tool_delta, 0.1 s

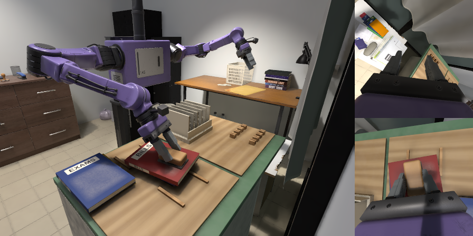R -16 338 505, 55 80 -23, -50 9 -86, 43. L 437 150 1131, 39 79 -48, -20 -44 -88, 60. Base. Camera 433, 0 40 92, 100 0 0

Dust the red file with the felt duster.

R499549505500499501490 L500500501500500500500 B500500500
